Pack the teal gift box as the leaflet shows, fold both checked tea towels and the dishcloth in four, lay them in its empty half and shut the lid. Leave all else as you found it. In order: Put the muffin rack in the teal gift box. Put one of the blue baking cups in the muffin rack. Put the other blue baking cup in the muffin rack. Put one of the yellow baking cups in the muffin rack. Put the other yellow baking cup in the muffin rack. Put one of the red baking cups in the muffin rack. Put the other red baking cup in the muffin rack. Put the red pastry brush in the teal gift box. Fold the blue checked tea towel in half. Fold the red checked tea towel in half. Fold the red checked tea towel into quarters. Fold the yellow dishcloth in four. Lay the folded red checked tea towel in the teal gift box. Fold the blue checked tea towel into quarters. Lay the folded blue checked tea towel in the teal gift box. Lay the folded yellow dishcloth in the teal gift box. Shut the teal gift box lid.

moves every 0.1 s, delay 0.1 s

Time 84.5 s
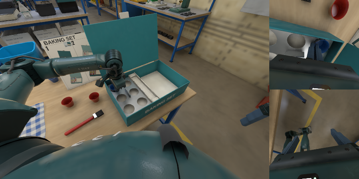C549 R598582277500600500597500474110e633546213 L472612341489598517445480581003e405559313 E516549

L500500500500500500512
hold
hold
hold
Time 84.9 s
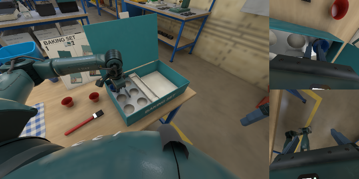C549 R598582277500600500597500474110e633546213 L472612341489598517445480581015e405559313 E516549

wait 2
L500487500
L500474500
L500468500500501500500
L499470500500502500500
